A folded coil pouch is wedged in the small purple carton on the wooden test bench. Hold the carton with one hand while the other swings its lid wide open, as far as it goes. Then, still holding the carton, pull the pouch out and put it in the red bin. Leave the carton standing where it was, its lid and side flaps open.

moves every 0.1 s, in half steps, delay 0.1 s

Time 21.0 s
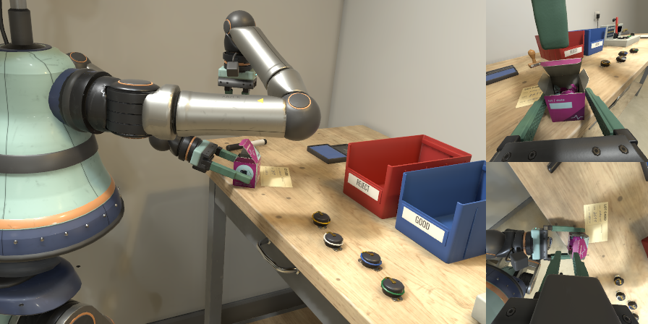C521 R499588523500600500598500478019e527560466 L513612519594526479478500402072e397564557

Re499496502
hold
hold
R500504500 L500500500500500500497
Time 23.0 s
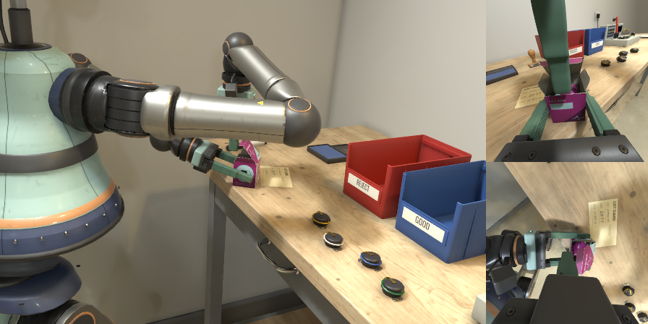C521 R499600523500600500597500478000e527562461 L513613518594526479478500402055e398564557

R543478490
R545482489
R548490488
R548498488 L500500500500500500497
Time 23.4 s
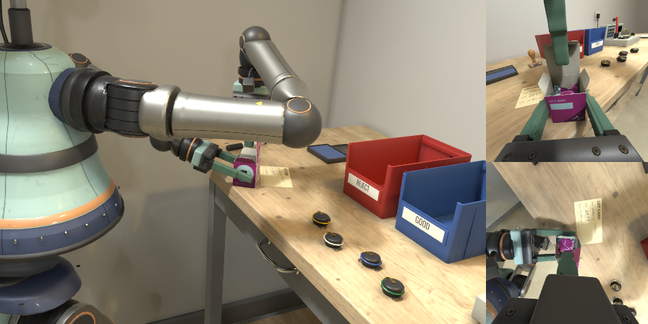C521 R509596521499600500597501478000e526561456 L513613518594526479478500402055e398564557

R545508489
R537514491
R529514493
R518510496
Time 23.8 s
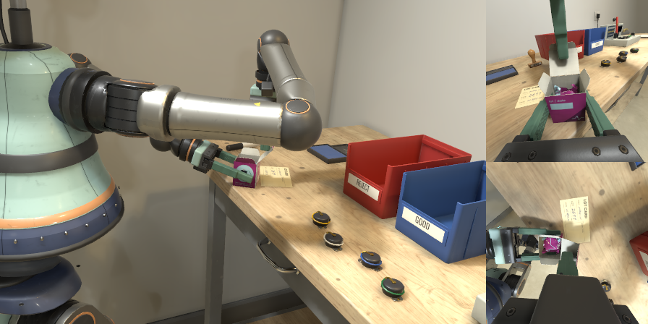C521 R518598519499600500597501478000e525560451 L513613518594526479478500402055e398564557

hold
hold
R500500500
hold
R500502500
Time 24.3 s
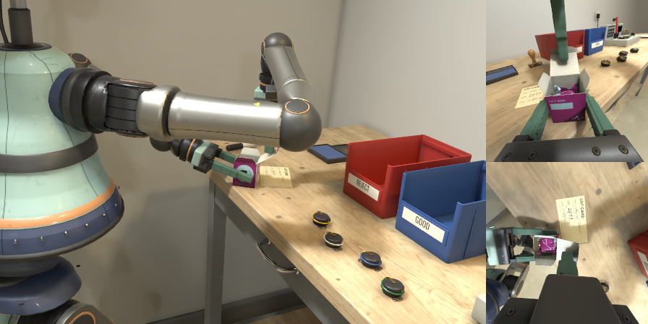C521 R520598518500600500597500478000e525560450 L513613518594526479478500402055e398564557

R500506500
R500510500
R500510500
R500510500
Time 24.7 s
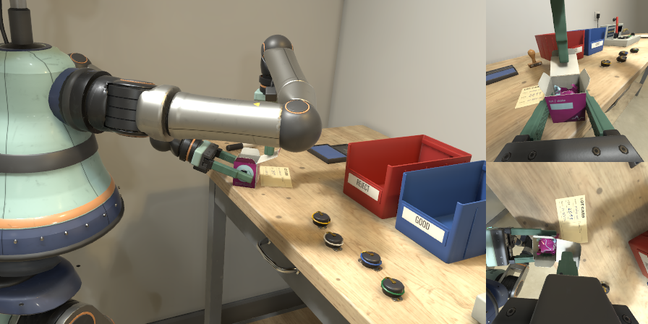C521 R520600518500600500597500478000e525560450 L513613518594526479478500402055e398564557

R500512500
R500512500
R500512500
R500500500
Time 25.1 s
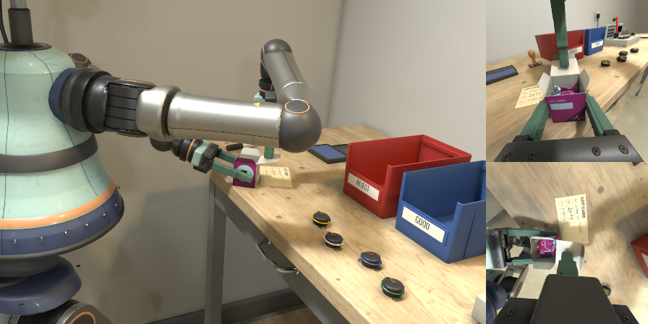C521 R520602518500600500597500477000e525560449 L513613518594526479478500402055e398564557

hold
hold
hold
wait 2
R495494502
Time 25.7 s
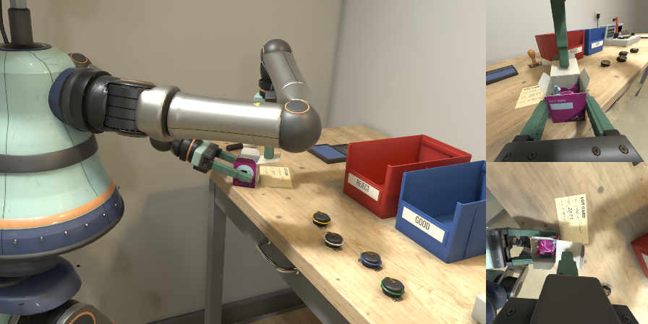C521 R520602518500600500597500478000e525560449 L513613518594526479478500402055e398564557

R489486503
R481480505
R471478507498500499516
R461488508
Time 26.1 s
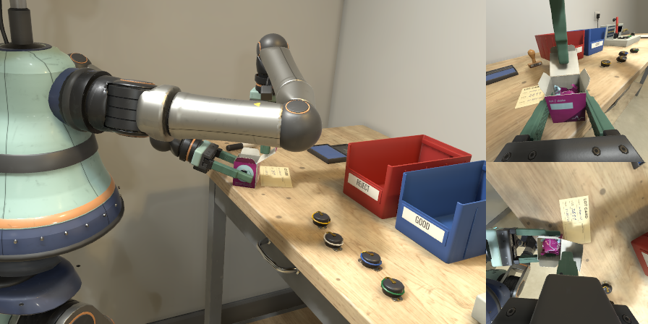C521 R517599519500600500597500478000e525560451 L513613518594526479478500402055e398564557

R457498510500500500500
R465506510
R475510507
R487508502
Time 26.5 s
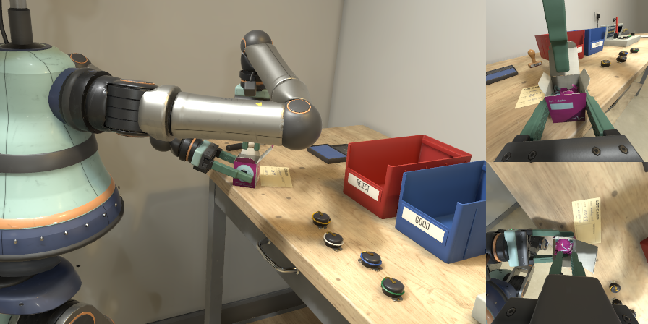C521 R508598521500600500597500478016e526561455 L513613518594526479478500402055e398564557

hold
hold
hold
R502510501
R502522501502500501500
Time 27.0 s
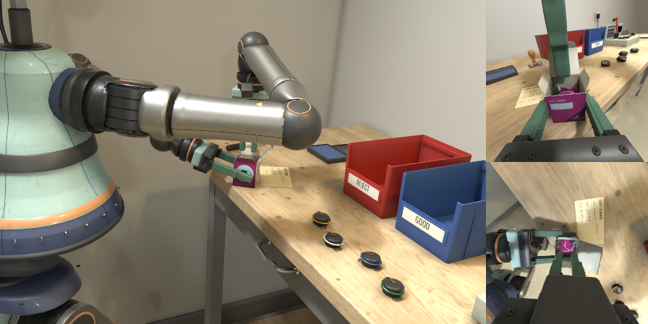C521 R507599521500600500597500478016e526561456 L513613518594526479478500402055e398564557

R502534501
R499542502
R499542502
R500536500
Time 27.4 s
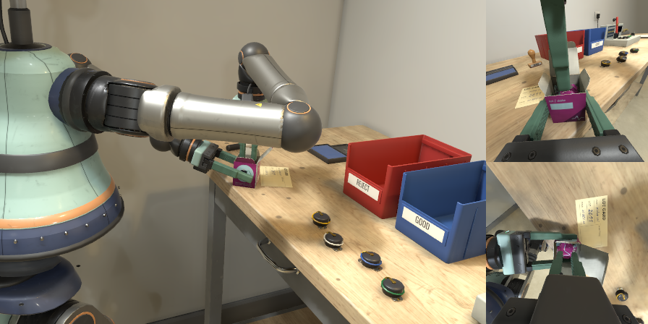C521 R507606521500600500597500478016e526562454 L513613518594526479478500402055e398564557

R500532500
R500530500
R500526500
R500520500500500500504
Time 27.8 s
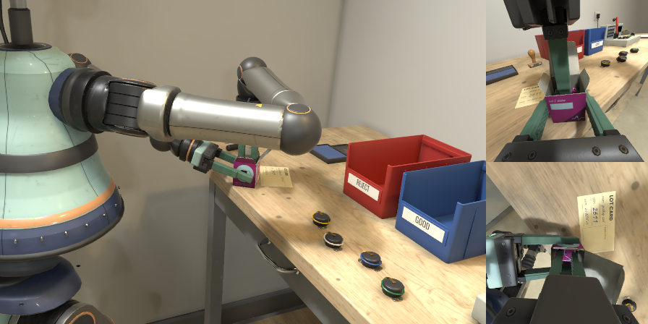C521 R507613521500600500597500478016e526562452 L513613518594526479478500402055e398564557

R500514500
R502510501
R502508501
R500506500
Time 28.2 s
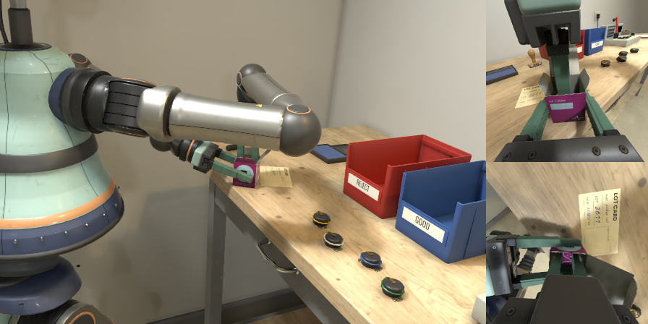C521 R507617521500600500597500478020e526563452 L513613518594526479478500402055e398564557

R500504500
hold
R500502500500500500490
R500504500500500500490
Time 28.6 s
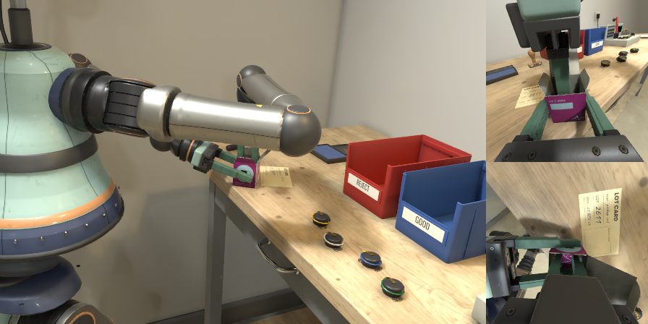C521 R507617521500600500597500478020e526563452 L513613518594526479478500402055e398564557

R500504500500500500491
R500502500500500500497
hold
hold
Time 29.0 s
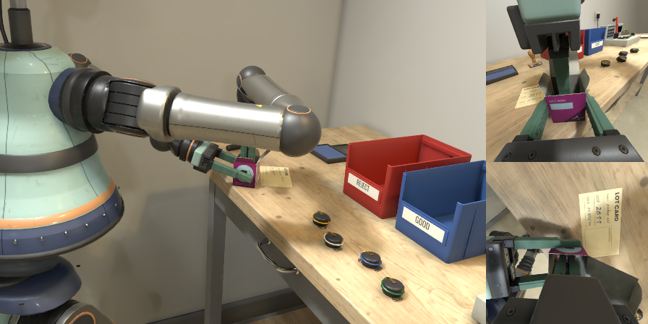C521 R507618521500600500597500478004e526563452 L513613518594526479478500402055e398564557

hold
hold
R500502500500500500495
hold
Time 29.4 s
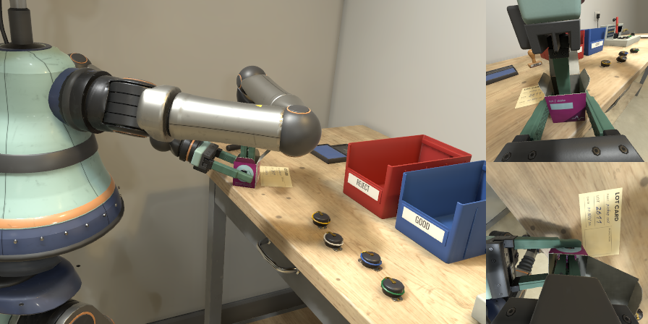C521 R507618521500600500597500478003e526563452 L513613518594526479478500402055e398564557

hold
hold
R500500500
R500498500
R502496501
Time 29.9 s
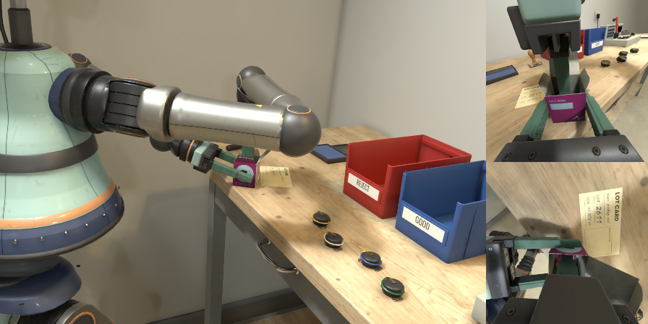C521 R507618521500600500597500478000e526563452 L513613518594526479478500402055e398564557

R502494501
R500490500
R500484500
R500478500
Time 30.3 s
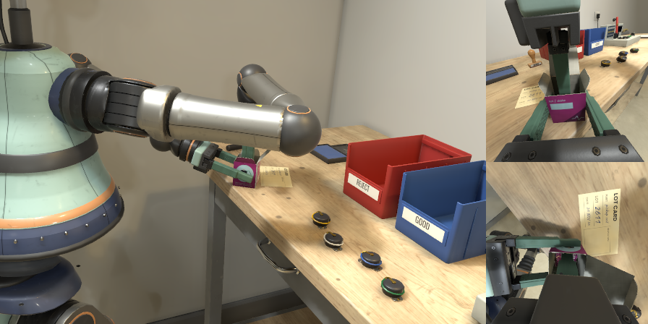C521 R508616521500600500597500478000e526563452 L513613518594526479478500402055e398564557

R500478500
R500480500
R500486500
hold
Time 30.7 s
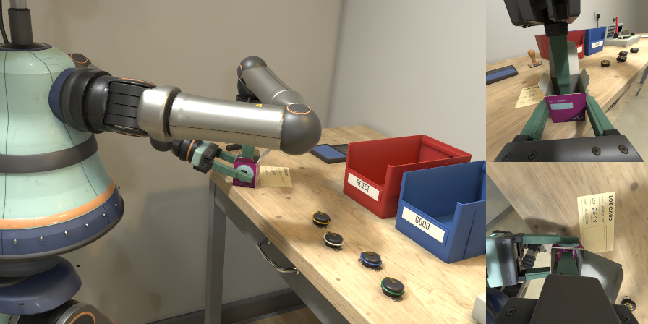C521 R508612521500600500597500478000e526562453 L513613518594526479478500402055e398564557

hold
hold
R498502495500500500516
R497506489
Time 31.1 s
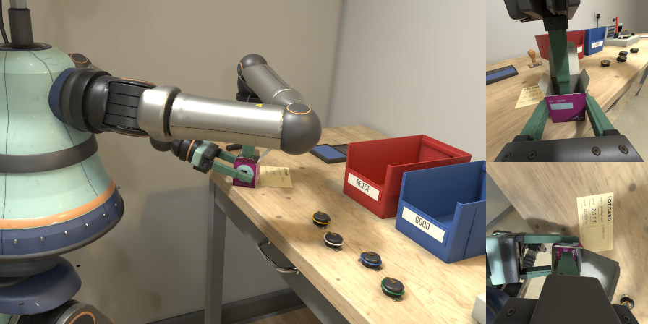C521 R508611521500600500597500478000e526562453 L513613518594526479478500402055e398564557

R498514492
R499522497
R500522500
R502516501500500500504
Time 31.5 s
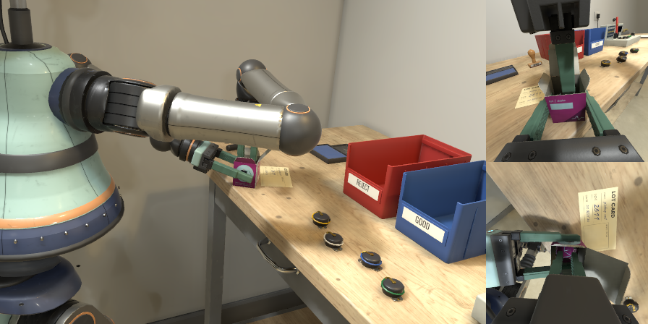C521 R507614520500600500597500478016e525562451 L513613518594526479478500402055e398564557

R500512500
R500512500
R500510500
R500506500
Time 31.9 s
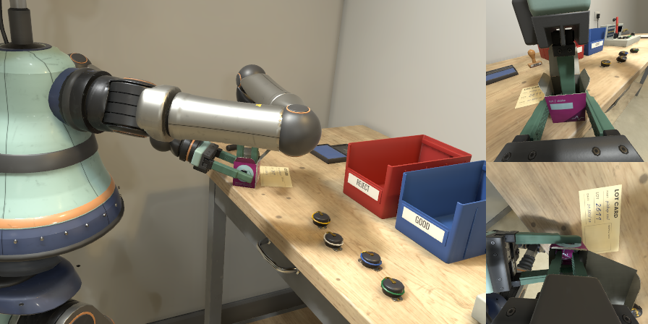C521 R507617520500600500597501478020e525562450 L513613518594526479478500402055e398564557

hold
hold
R500502500500500500490
R500504500500500500490
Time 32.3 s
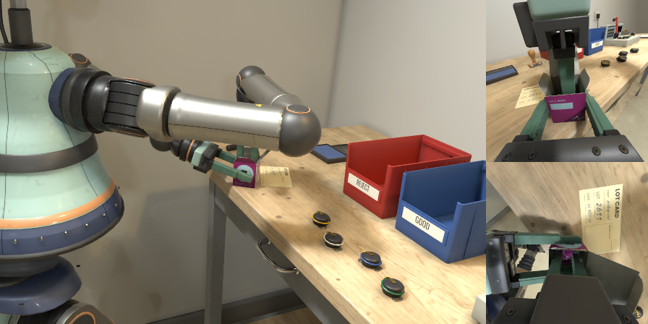C521 R507617520500600500597501478020e525562450 L513613518594526479478500402055e398564557

R500504500500500500491
R502502501500500500497
hold
R500500500
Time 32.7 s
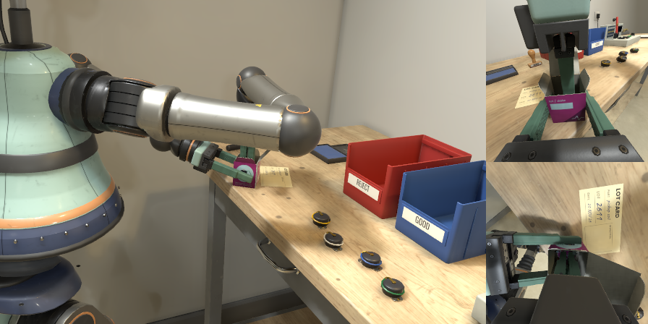C521 R507618520499600500597501478004e525562450 L513613518594526479478500402055e398564557

hold
R500502500
R500502500500500500495
hold
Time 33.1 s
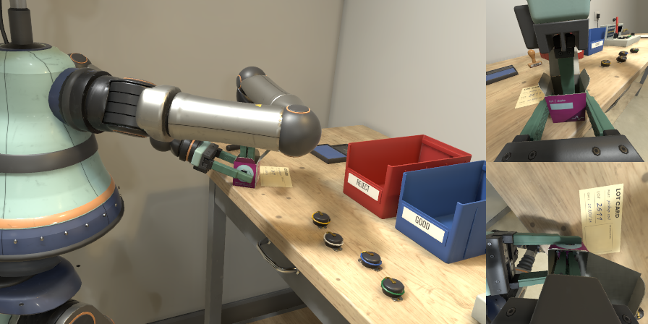C521 R507618520499600500598501478002e525562450 L513613518594526479478500402055e398564557

R500500500
hold
hold
R500498500
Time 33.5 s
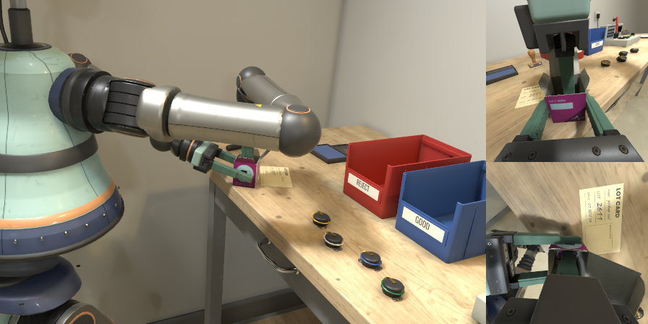C521 R507618520499600500598501478000e525562450 L513613518594526479478500402055e398564557

R500496500
R500494500
R500490500
R501484503
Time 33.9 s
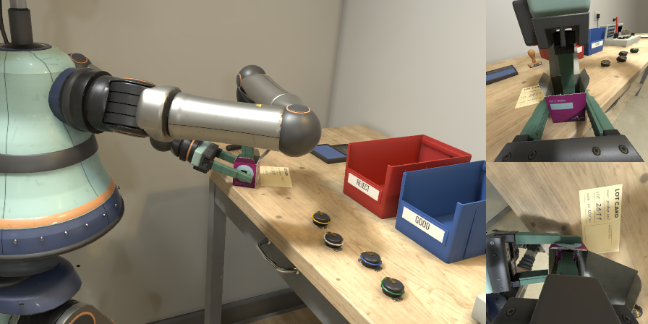C521 R507616520499600500598501478000e525562450 L513613518594526479478500402055e398564557

R503480504
R502478505
R501478507
R502486505
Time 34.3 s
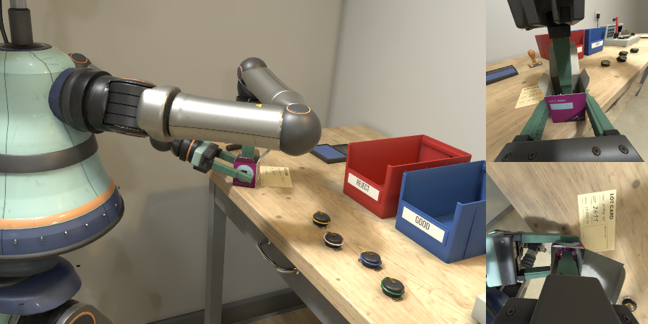C521 R507612521499600500598501478000e526562452 L513613518594526479478500402055e398564557

hold
hold
hold
R500502500500500500516
R500506500
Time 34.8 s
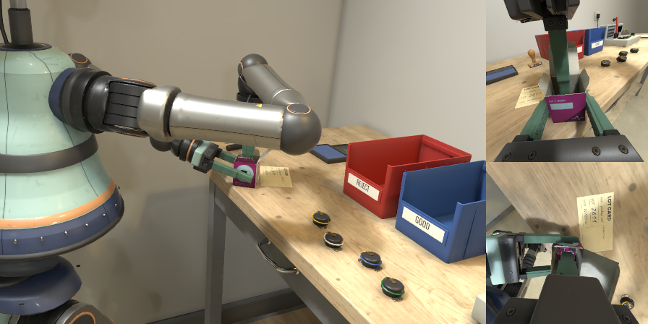C521 R508611521499600500598501478000e526562453 L513613518594526479478500402055e398564557

R500514500
R500520500
R500520500
R500518500501500498504
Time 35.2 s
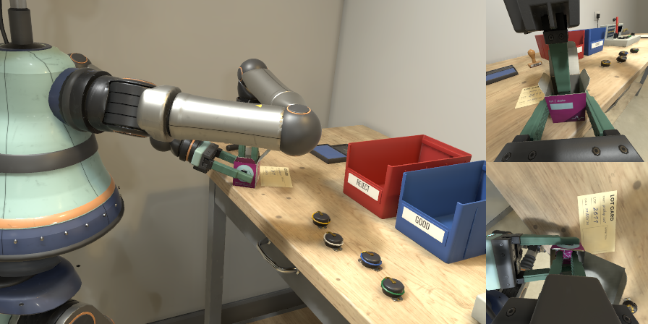C521 R508614521499600500598501478016e526563452 L513613518594526479478500402055e398564557

R500514500
R500512500
R500510500
R500506500
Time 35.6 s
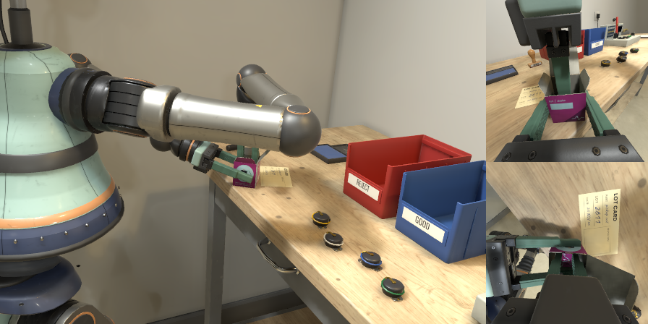C521 R508617521500600501598500478020e526563452 L513613518594526479478500402055e398564557

R500504500
R500504500499500502490
R500504500499500502490
R500504500500500500490
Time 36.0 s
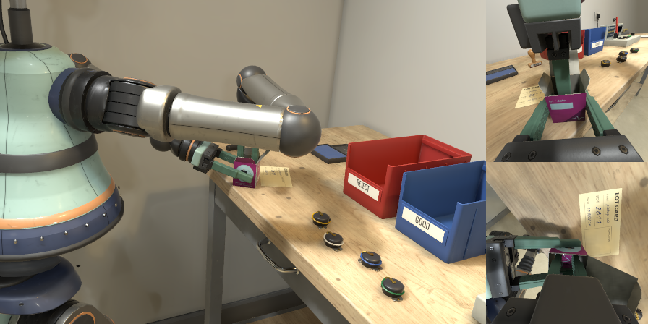C521 R507617521499600500598501478015e526563452 L513613518594526479478500402055e398564557

R500502500500500500496
hold
hold
hold
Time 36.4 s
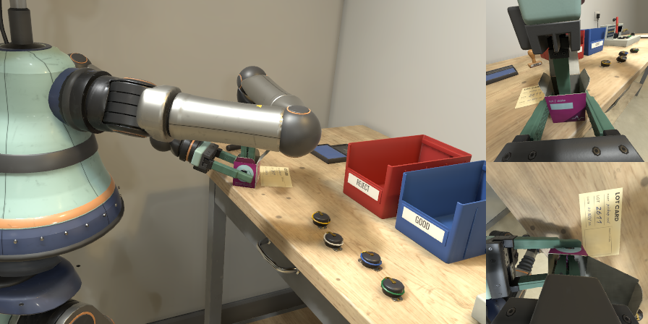C521 R507618521499600500598501478003e526563452 L513613518594526479478500402055e398564557

hold
R500502500500500500495
hold
hold
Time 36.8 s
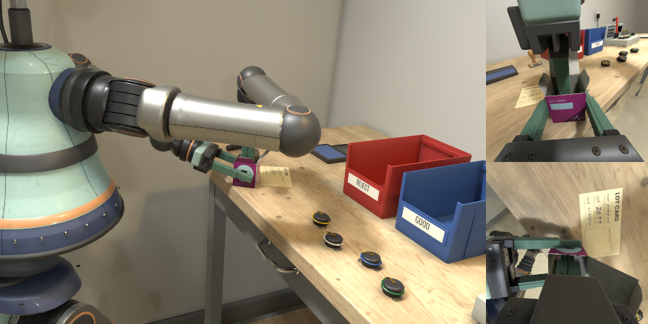C521 R507618521499600501598501478000e526563452 L513613518594526479478500402055e398564557

hold
R500500500
R500498500
R500496500
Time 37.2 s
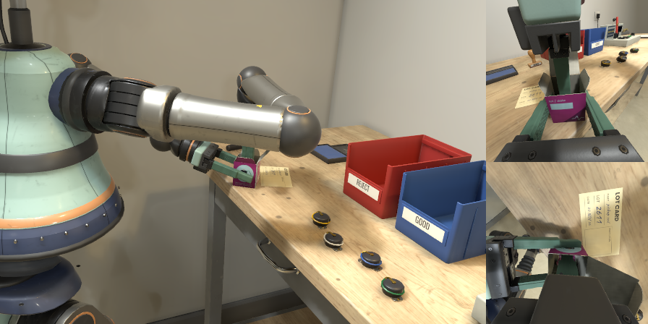C521 R507618521499600500598501478000e526563452 L513613518594526479478500402055e398564557

R500494500
R500488500
R500482500
R500480500
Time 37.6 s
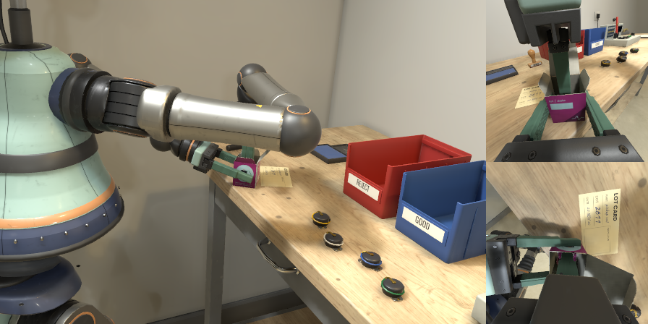C521 R507616521499600500598501478000e526563452 L513613518594526479478500402055e398564557

R500478500
R500478500
R502486501
hold
